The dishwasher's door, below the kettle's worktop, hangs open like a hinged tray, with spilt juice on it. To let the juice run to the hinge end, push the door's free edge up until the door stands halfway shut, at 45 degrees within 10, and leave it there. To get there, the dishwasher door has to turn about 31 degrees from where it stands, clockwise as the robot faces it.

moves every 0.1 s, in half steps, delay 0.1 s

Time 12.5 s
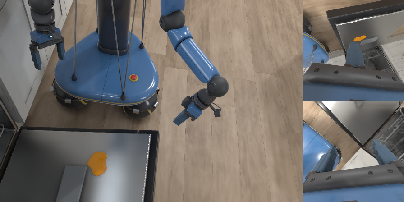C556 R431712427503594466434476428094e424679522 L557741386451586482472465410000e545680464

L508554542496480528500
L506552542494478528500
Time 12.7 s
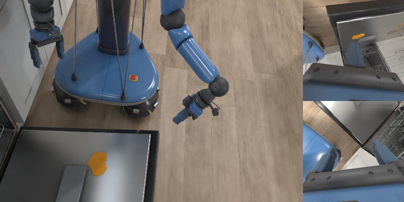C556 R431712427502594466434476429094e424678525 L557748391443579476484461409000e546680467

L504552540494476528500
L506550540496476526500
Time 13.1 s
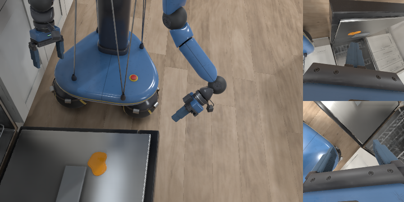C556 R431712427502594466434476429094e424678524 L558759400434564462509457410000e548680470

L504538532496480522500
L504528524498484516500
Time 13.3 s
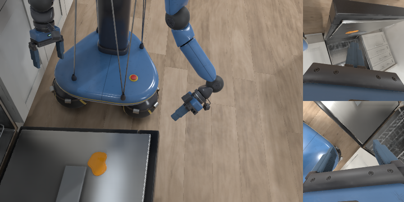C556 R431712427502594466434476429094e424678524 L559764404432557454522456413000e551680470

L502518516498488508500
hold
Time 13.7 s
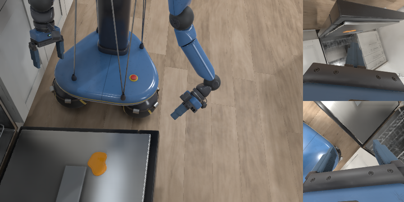C556 R431712427502594466434476429094e424678524 L559767406432552449530456415000e554679469

hold
R500502500 L500504500
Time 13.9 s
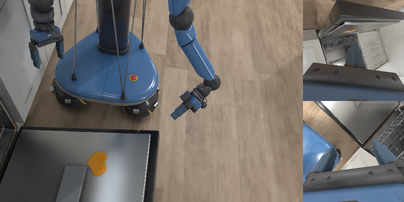C556 R431712427502594466434476429094e424678524 L559767406432552449530456415000e554679469

R500510500e500512498 L500512500e506508496
R500520500e500524498 L500520500e502522498
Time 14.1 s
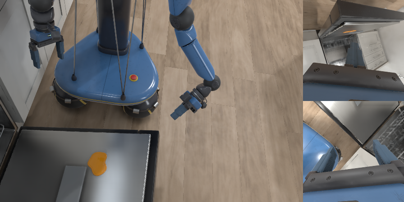C556 R431713427502594466434476429094e424678524 L559768406432552449530456415000e555679469

R500530500e500534498 L500530500e498534500
R500540500e500538500 L500540500e504538496
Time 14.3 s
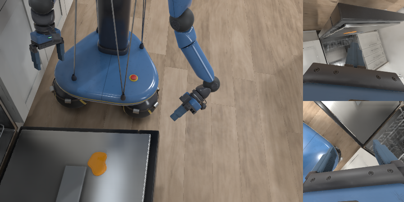C556 R431716427502594466434476429094e424680524 L559771406432552449530456415000e555681469

R500548500e500540502 L500548500e514536490
R500546500e500540500 L500546500e512534490
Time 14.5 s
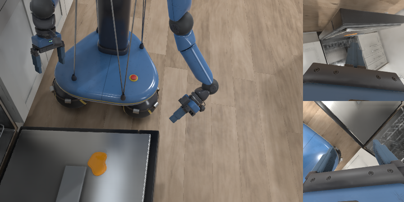C556 R431720427502594466434476429094e424684524 L559774406432552449530456415000e555685468

R500540500e500540500 L500540500e504538496
R500538500e500540500 L500538500e500538500
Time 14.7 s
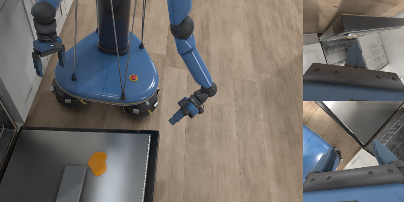C556 R431726427502594466434476429094e424689525 L559781406432552449530456415000e557689467

R500538500e500540500 L500538500e502538498
R500536500e500540500 L500536500e500538500
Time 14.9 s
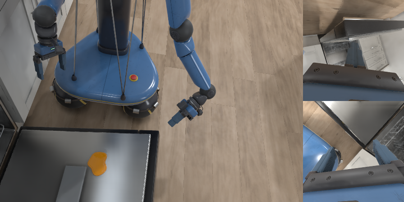C556 R431730427502594466434476429094e424693525 L559785406432552449530456415000e557693467

R500534500e500538498 L500534500e498540502
R500534500e500538498 L500534500e498540502
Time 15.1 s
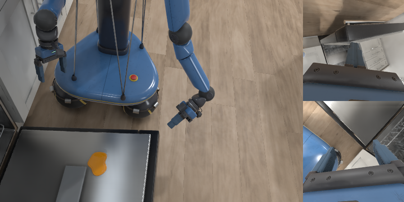C556 R431735427502594466434476429094e424697525 L559789406432552449530456415000e557697467

R500538500e500538500 L500538500e504538498
R500538500e500538500 L500538500e504538498
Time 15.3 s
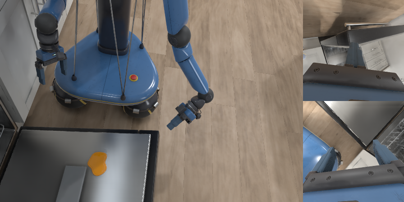C556 R431739427502594466434476429094e424701525 L559793406432552449530456415000e557702467

R500536500e500538500 L500536500e500538500
R500534500e500538498 L500534500e498540502
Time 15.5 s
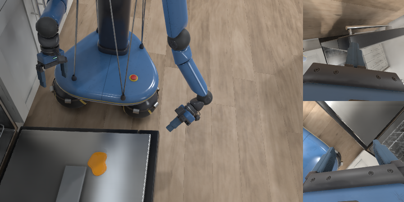C556 R431743427502594466434476429094e424706525 L559798406432552449530456415000e557706467

R500536500e500538500 L500536500e500538500
R500540500e500538500 L500540500e504538498
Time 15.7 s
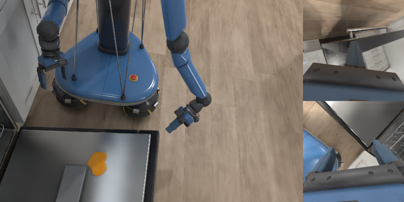C556 R431747427502594466434476429094e424710525 L559802406432552449530456415000e557710467

R500538502e500540500 L500538500e502538498
R500536502e500540500 L500536500e498540502
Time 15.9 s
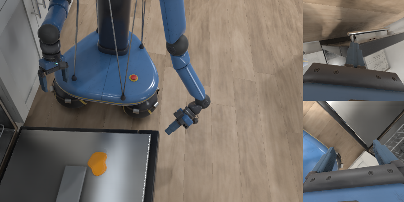C556 R431750427502594466434476429094e424714525 L559805406432552449530456415000e557714467

R500536500e500540498 L500536500e498540502
R500538500e500540498 L500538500e500540500
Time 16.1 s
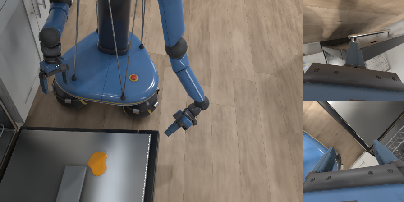C556 R431755427502594466434476429094e424718525 L559809406432552449530456415000e557718467

R500538500e500540498 L498540500e502540498
R500536500e500540498 L500536500e496540502
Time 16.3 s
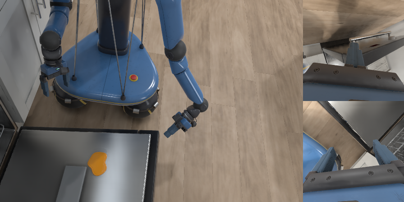C556 R431760427502594466434476429094e424723525 L559815406432552449530456415000e557723467

R500528500e500540496 L500526500e486544510
R500516500e500532496 L500516502e486536512
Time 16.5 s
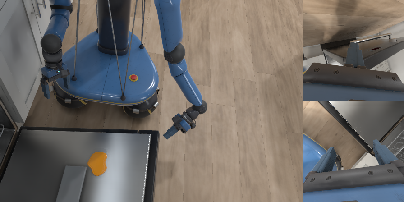C556 R431764427502594466434476429094e424727525 L559819406432552449530456415000e557727467

R500506500e500514496 Le494516504
Re500502498
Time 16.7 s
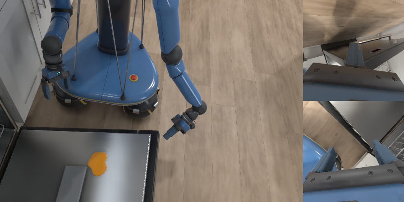C556 R431765427502594466434476429094e424731524 L559820406432552449530456415000e554732469

hold
hold
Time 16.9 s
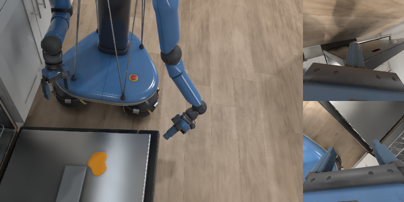C556 R431765427502594466434476429094e424731524 L559820406432552449530456415000e554732469

hold
L484500488500500502500
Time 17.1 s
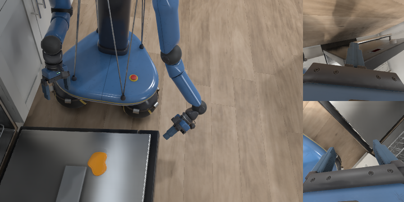C556 R431765427502594466434476429094e424731524 L559820406432552449530456415000e554732470

L466500476
L456498468
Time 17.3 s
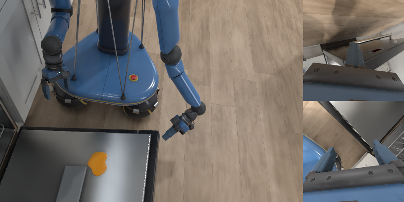C556 R431765427502594466434476429094e424731524 L557820404431552449530456415000e554732469

L452496463
L456490470500500500500
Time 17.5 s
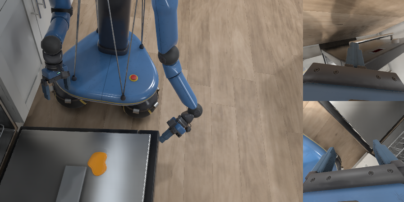C556 R431765427502594466434476429094e424731524 L552820400431552449530456415000e551733469

L466486478
L478480488
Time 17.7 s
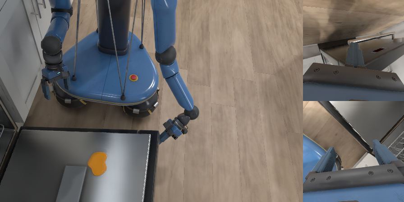C556 R431765427502594466434476429094e424731524 L547818397431552449530457415000e548733470

L488472496
L492462500500502502500
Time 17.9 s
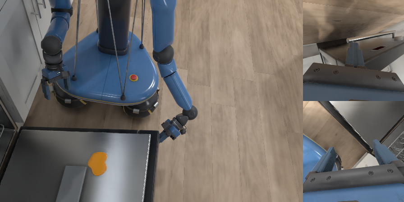C556 R431765427502594466434476429094e424731524 L545816396432553449530457415000e545734471

L490448500
L486436500498504500500
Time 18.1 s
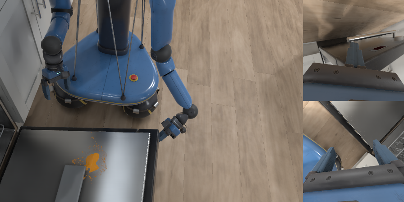C556 R431765427502594466434476429094e424731524 L544812397431552450529457415000e543735474

L482424502
L478414502498504500500
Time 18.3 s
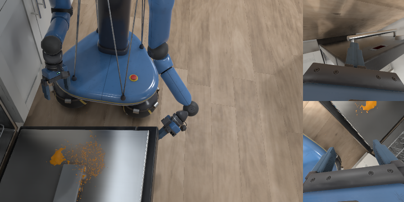C556 R431765427502594466434476429094e424731524 L543807397430552451529457414000e539735478

L474406502
L470404502498504502500
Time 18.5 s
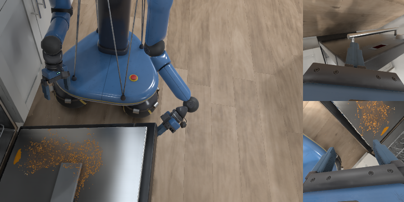C556 R431765427502594466434476429094e424731524 L540795397430552451527457414000e535736482

L466402502496504502500
L464404504496504500500
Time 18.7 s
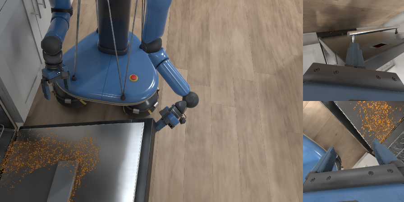C556 R431765427502594466434476429094e424731524 L537787397429552452527457414000e532736486

L462404504498504500500
L458406504498504502500
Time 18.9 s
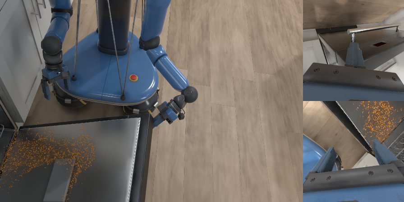C556 R431765427502594466434476429094e424731524 L532775398428551453525456414000e530735490

L454406503498504502500
L452408503498504502500
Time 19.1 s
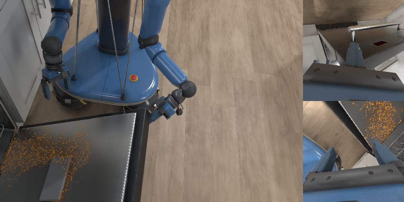C556 R431765427502594466434476429094e424731524 L528765398428551453524456414000e528735493

L450410505496506502500
L448410505
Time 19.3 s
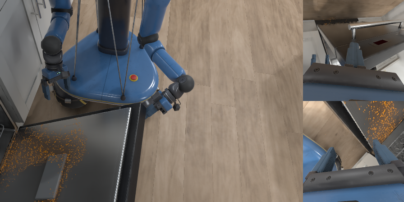C556 R431765427502594466434476429094e424731524 L522755399427550454523455414000e528735495

L446412505498504500500
L446418505498504500500
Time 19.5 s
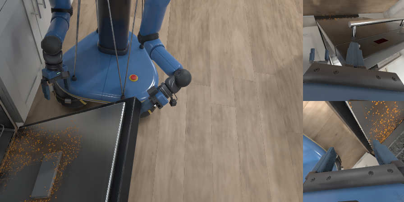C556 R431765427502594466434476429094e424731524 L516746399426550455522455414000e528735497

L448428505498504502500
L458442506498504502500
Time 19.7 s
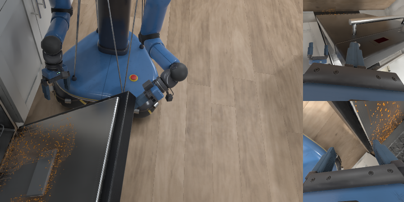C556 R431765427502594466434476429094e424731524 L510738400425550456520454413000e529735497

L468456504
L482474502
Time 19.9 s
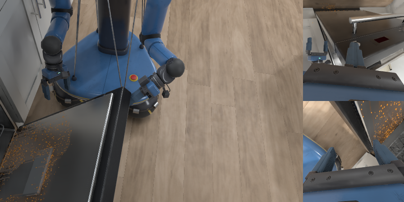C556 R431765427502594466434476429094e424731524 L506733400425550457519454413000e530735497

hold
hold
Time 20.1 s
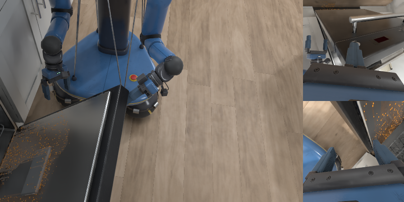C556 R431765427502594466434476429094e424731524 L504731401425550457519454413000e531735496

hold
L516502490
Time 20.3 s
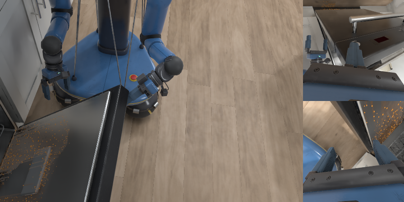C556 R431765427502594466434476429094e424731524 L504731401425550457519454413000e531735496

L534506480498500502533
L552510467
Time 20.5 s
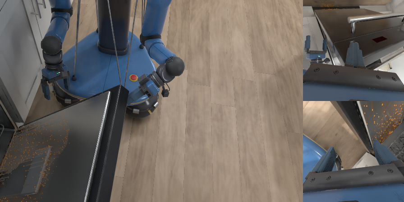C556 R431765427502594466434476429094e424731524 L507731399425549457519453414000e531735495

L565508453500500500540
R500500500 L567502447500500500540
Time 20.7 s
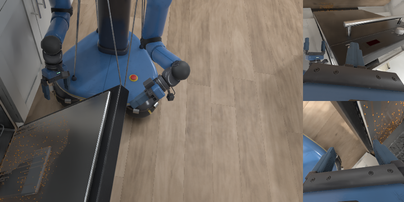C556 R431765427502594466434476429094e424731524 L511731396425549457519453414000e531735491

L563494447500500500540
L550492457500500500540
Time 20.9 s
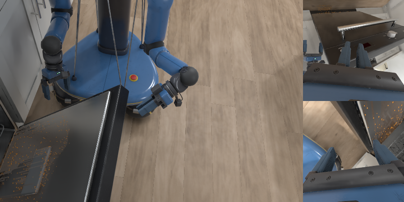C556 R431765427502594466434476429094e424731524 L519732390424549457519453414019e534736483

L538494468500500500540
L520496482500500500540
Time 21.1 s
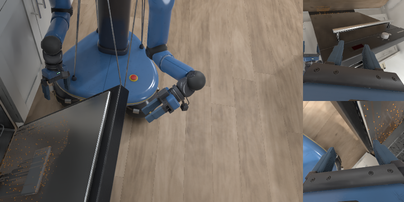C556 R431765427502594466434476429094e424731524 L526731384424549457519453414055e538735476

L506498494500500500532
hold
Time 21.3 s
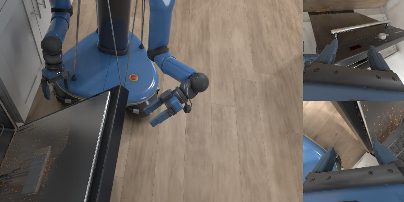C556 R431765427502594466434476429094e424731524 L527730383424549457519453414084e539735473

hold
hold
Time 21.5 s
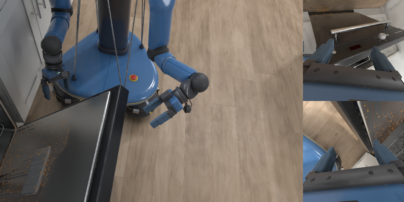C556 R431765427502594466434476429094e424731524 L527730383424549457519453414094e539735473

hold
hold
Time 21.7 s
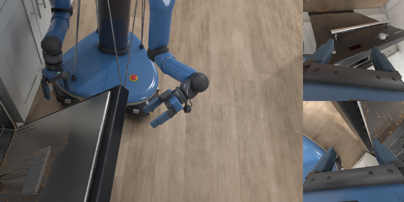C556 R431765427502594466434476429094e424731524 L527730383424549457519453414094e539735473

hold
hold
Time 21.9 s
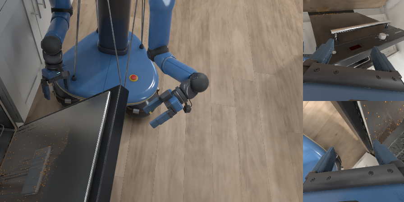C556 R431765427502594466434476429094e424731524 L527730383424549457519453414094e539735473

hold
hold
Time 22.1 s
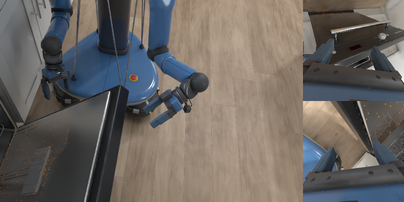C556 R431765427502594466434476429094e424731524 L527730383424549457519453414094e539735473

hold
hold
